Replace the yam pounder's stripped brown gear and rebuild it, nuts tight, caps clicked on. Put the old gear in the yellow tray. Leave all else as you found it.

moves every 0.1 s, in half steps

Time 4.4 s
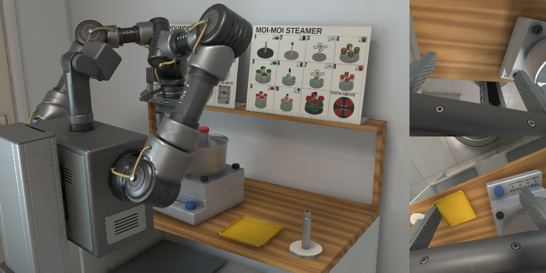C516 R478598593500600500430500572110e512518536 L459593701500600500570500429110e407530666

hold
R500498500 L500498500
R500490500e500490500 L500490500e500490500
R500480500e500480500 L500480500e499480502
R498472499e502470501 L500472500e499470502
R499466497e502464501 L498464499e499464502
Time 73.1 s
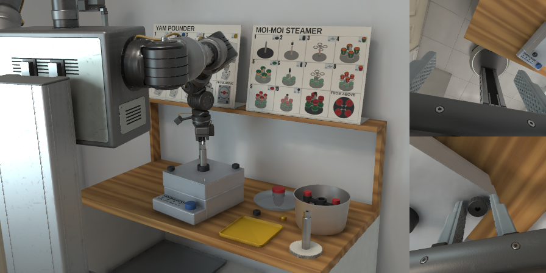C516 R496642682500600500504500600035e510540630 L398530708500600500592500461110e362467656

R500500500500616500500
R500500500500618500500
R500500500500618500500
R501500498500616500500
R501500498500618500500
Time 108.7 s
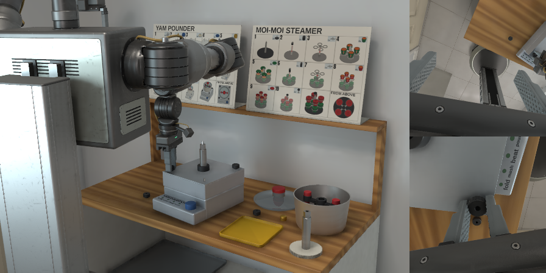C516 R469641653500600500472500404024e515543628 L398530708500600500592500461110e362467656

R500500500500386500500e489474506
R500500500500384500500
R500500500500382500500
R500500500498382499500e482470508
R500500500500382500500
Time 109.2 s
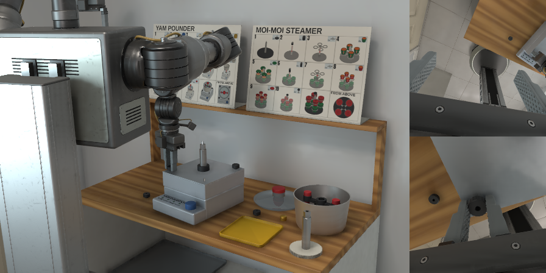C516 R469641653500600500573500431024e512535629 L398530708500600500592500461110e362467656

R500500500500384500500
R500500500501384498500
R500500500501384498500e488486504
R500500500500382500500e497498501
R500500500500382500500e497496501
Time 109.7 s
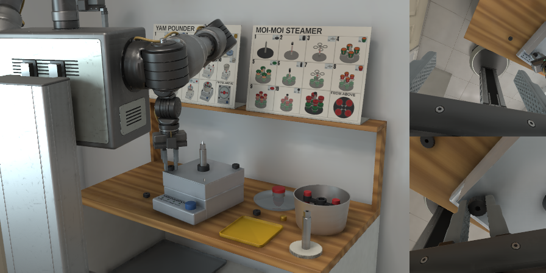C516 R469641653500600500594500533023e509531630 L398530708500600500592500461110e362467656

R500500500500382500500e500502500
R500500500500384500500e500504500
R500500500500382500500e500504500
R500500500500384500500e497498501
R500500500500382500500e500500500
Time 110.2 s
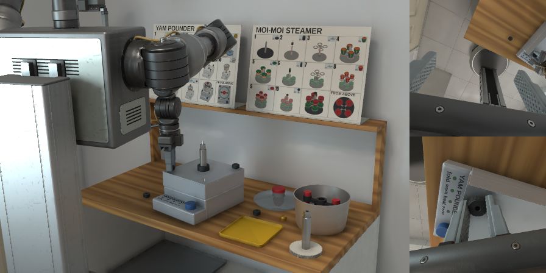C516 R469641653500600500513500599023e509531630 L398530708500600500592500461110e362467656

R500500500500382500500e500502500
R500500500500384500500e500498500
R500500500500390500511
R500500500500432500500
R500500500500476500500
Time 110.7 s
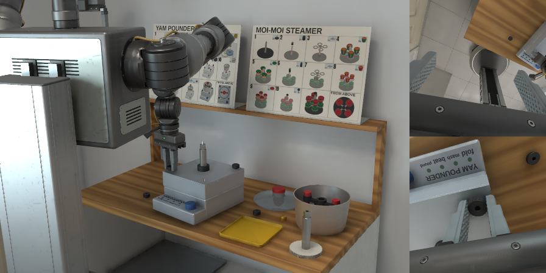C516 R469641653500600500428500569025e507529630 L398530708500600500592500461110e362467656

hold
hold
hold
hold
hold
R498500499500548500500
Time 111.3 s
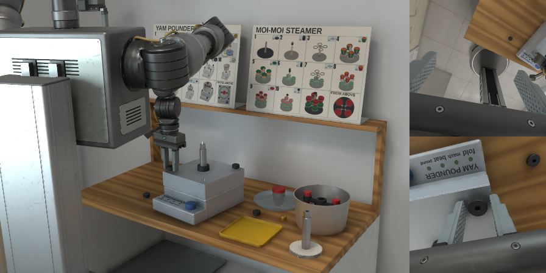C516 R469641653500600500425500567034e507529630 L398530708500600500592500461110e362467656

R498500499500598500500
R503500499500618500500
R502500501500618500500
R501500498500616500500
R500500500500616500500
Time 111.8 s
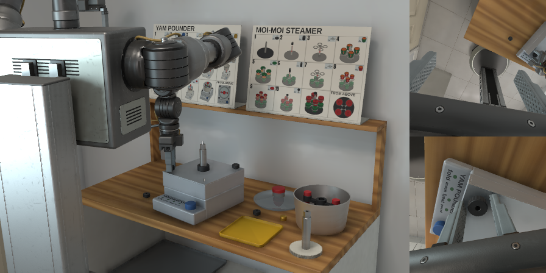C516 R469641653500600500518500598034e513537629 L398530708500600500592500461110e362467656

R498500499501616498500
R498500499501618498500e509520495
R500500500500618500500
R500500500500616500500
R500500500500616500500
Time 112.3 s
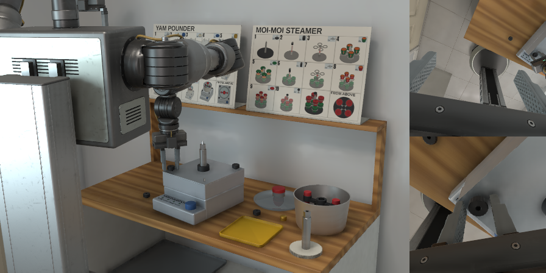C516 R469641653500600500598500518034e516544627 L398530708500600500592500461110e362467656

R501500498500616500500
R501502498500616500500e500508500
R500500500500616500500
R497498501500616500500e500500500
R498500499500618500500e494496504
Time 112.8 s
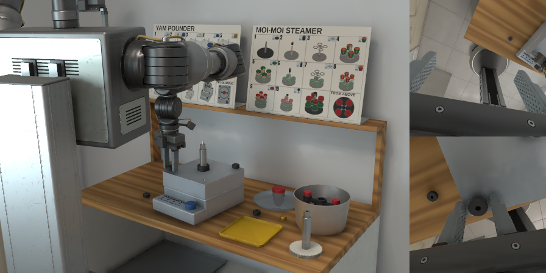C516 R469641653500600500561500420034e517547626 L398530708500600500592500461110e362467656

R501500498500618500500e497494503
R500500500500616500500e500498500
R502500501500616500500
R500500500500616500500e497500501
R500500500498616499500e497496501
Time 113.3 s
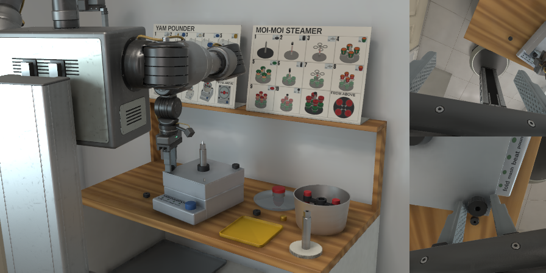C516 R469641653500600500457500410034e517547626 L398530708500600500592500461110e362467656

R500498500500610500466e497490503
R499500497500570500500
hold
hold
R501500498500492500500
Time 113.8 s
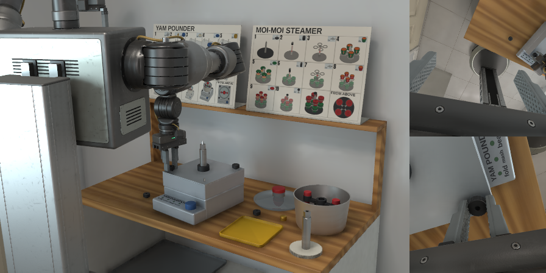C516 R469641653500600500424500435024e517546627 L398530708500600500592500461110e363467656

R501500498500452500500
R501500498500406500500e491476507
R501500498500386500500
R500500500498382499500
R500500500498384499500
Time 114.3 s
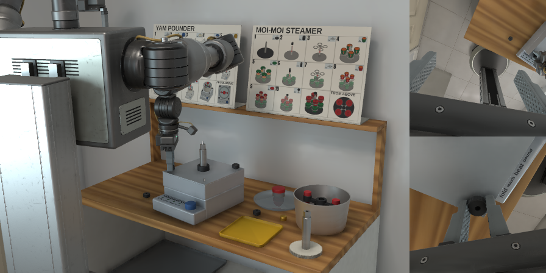C516 R469641653500600500505500400024e515541628 L398530708500600500592500461110e362467656

R500500500500384500500e486472507
R500500500500384500500
R500500500500382500500e484466507
R500500500500384500500
R500500500500382500500
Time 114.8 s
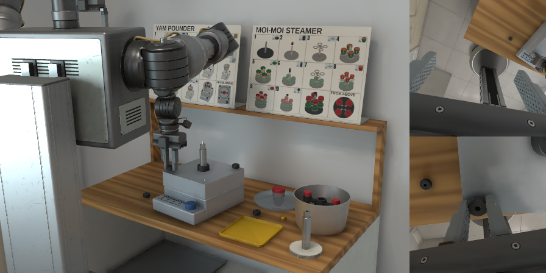C516 R469641653500600500586500449024e511533630 L398530708500600500592500461110e362467656

R500500500500382500500e490488503
R500500500500382500500
R500500500500382500500e497494501
R500500500500384500500e497498501
R500500500500384500500e500504500
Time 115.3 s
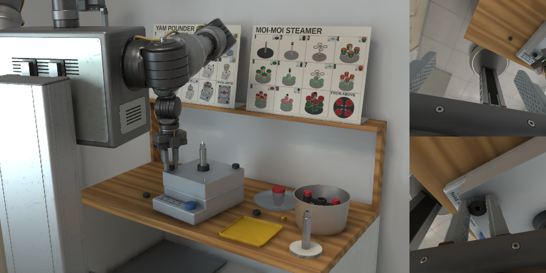C516 R469641653500600500578500563024e509530630 L398530708500600500592500461110e362467656

R500500500500384500500e500502500
R500500500500384500500e500502500
R498500499500384500500e500506500
R498500499500382500500e500500500
R498500499500384500500e497496501
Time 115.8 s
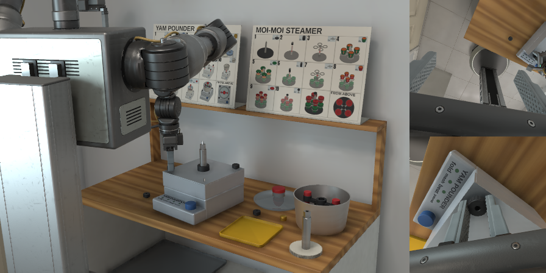C516 R469641653500600500479500598024e509531630 L398530708500600500592500461110e363467656

R500500500500384500500e497496501
R500500500500390500500
R500498500500432500500
R500496500500476500500
hold
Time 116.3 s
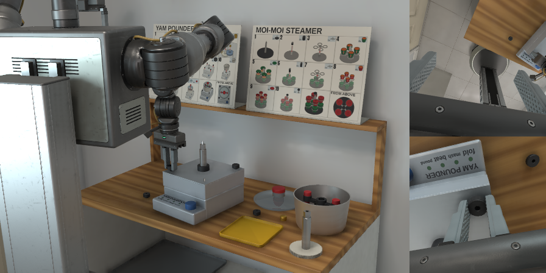C516 R469641653500600500425500566024e507528630 L398530708500600500592500461110e362467656

hold
R501498498
hold
R500496500
R500486500
R500476500500502500500
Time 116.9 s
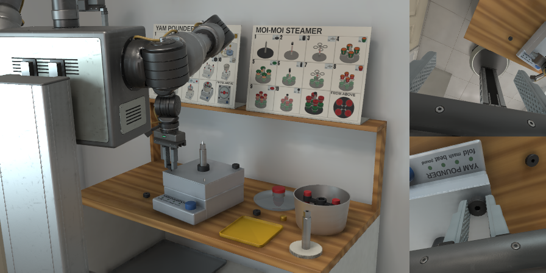C516 R469640653500600500425500566024e508527630 L398530708500600500592500461110e362467656

R500470500500514500500
R498468499500530500500
R494466500500554500500
R487472501500576500500
R468494505500592500500
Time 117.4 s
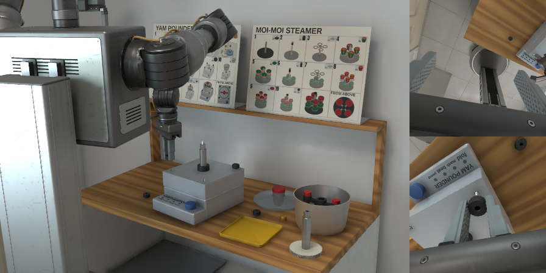C516 R468631653500600500449500586024e510523629 L398530708500600500592500461110e362467656

R452520507500598500500
R445536508500600500500
R445544508500602500500
R448548507500600500500
R450552506500602500500
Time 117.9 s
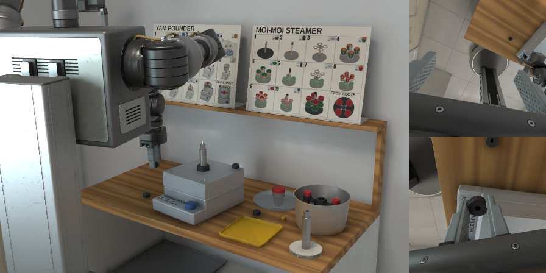C516 R455639655500600499539501592024e501539633 L398530708500600500592500461110e362467656

R457554506503602499500
R457556505503602499500
R457558506500602500500
R457558506500602500500
R459560505501602498500
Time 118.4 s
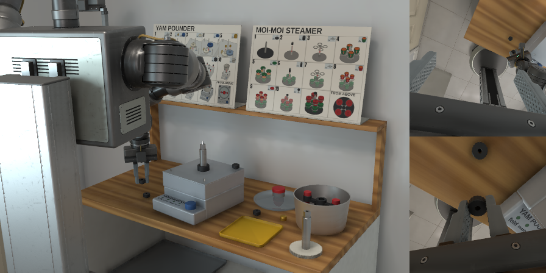C516 R442656657500600499599500511024e489559632 L398530708500600500592500461110e362467656

R464560505503600499500
R475558503502594501500
R489550500502580501500
R496540500502558501500
R500530500500534500500
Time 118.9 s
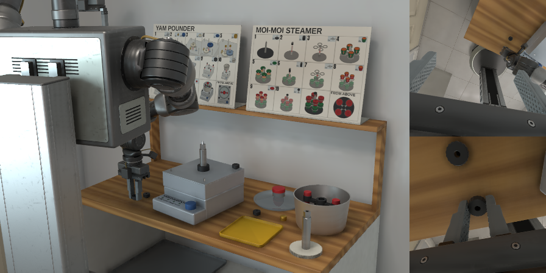C516 R436670658500600500578500437024e481574628 L398530708500600500592500461110e362467656

R500522500500516500500
R500516500
hold
R500502500
hold
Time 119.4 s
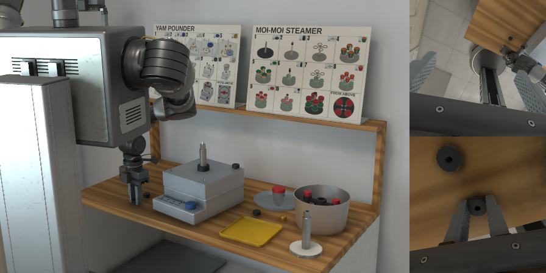C516 R436673658500600500573500432024e480577626 L398530708500600500592500461110e362467656

hold
R500500500
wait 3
R500500500500500500522
hold
hold
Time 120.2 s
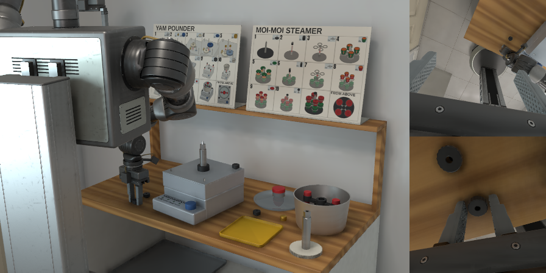C516 R436673658500600500573500432032e480577626 L398530708500600500592500461110e362467656

hold
hold
hold
R501488498
R501474498500502500505
R502454501500512500500
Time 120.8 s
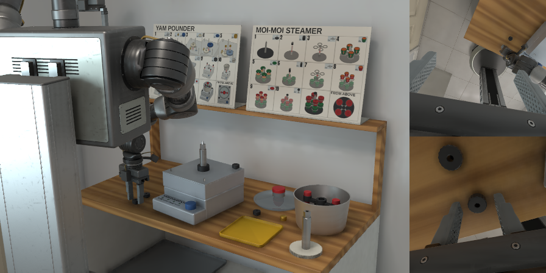C516 R436671658500600500573500431046e481576627 L398530708500600500592500461110e362467656

R507436503500526500500
R530424516500552500500e538444519
R557420529498576499500e549420522
R579422540498588499500e555410520
R591428547500590500500e558414512
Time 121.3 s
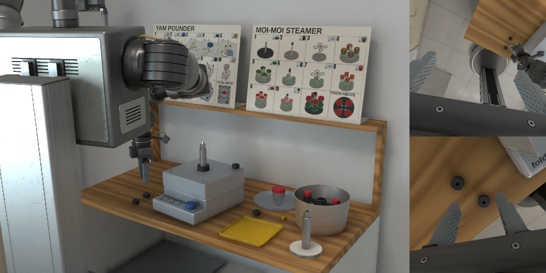C516 R444653662500600500535500406051e492559632 L398530708500600500592500461110e362467656

R597432549500590500500e557432503
R598438550499590502500e552438499
R602454551499590502500e542446497
R607468549498590499500e533466492
R613478524498592499500e555482481
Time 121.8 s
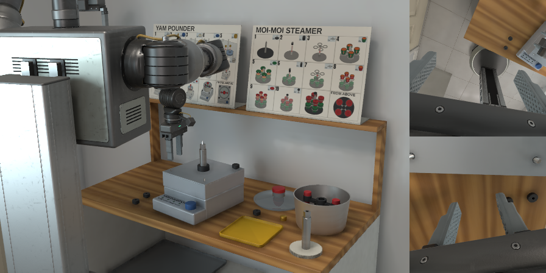C516 R471637676500600500453500412051e506544631 L398530708500600500592500461110e362467656

R618484491500596500500e585488469
R614488462501592498500e599484456
R612488441501590498500e605484447
R609490432500590500500e605482436
R606490434500586500500e595486434
